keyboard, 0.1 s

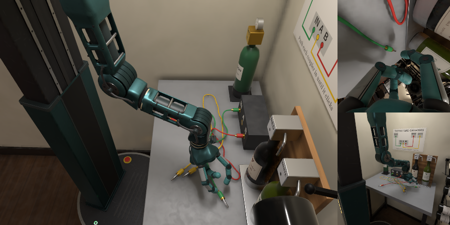R 136 820 388, 41 71 -58, 42 -71 -57, 39, tips 0 29 107, 24 14 153, -24 14 152. Base. Camera 1636, -2 76 65, 100 3 0

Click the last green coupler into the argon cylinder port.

> f2 s1 x1
